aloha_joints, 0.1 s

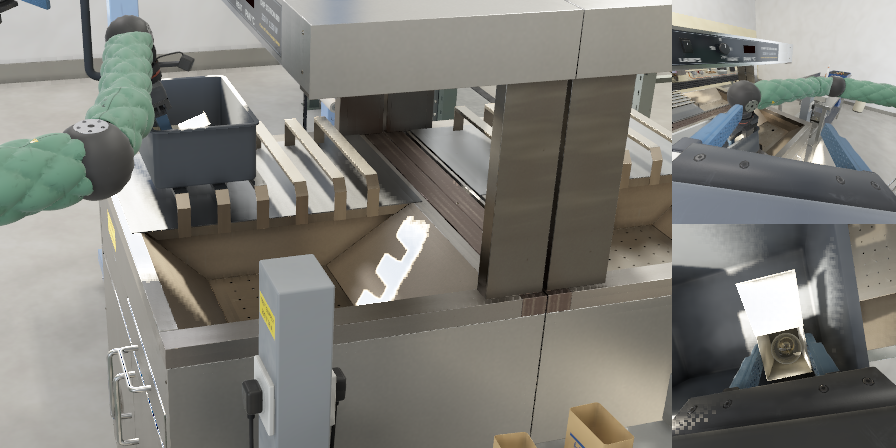R joints 92 -13 -85 66 -108 91 79, 791 409 366, 32 0 -95, 0 -100 0, 55. L joints 19 43 40 126 -69 82 -25, 536 490 600, 58 -81 -7, -81 -56 -17, 110. Torso joints 635. Camera 443 -1615 1149, 29 85 -43, 95 -31 3
[0.337, 0.750, 0.699, 2.195, -1.206, 1.434, -0.441, 1.00, 1.614, -0.235, -1.489, 1.150, -1.887, 1.587, 1.376, 0.50, 0.635]

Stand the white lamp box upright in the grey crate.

[0.337, 0.750, 0.699, 2.195, -1.206, 1.434, -0.441, 1.00, 1.607, -0.234, -1.494, 1.151, -1.890, 1.581, 1.378, 0.47, 0.635]
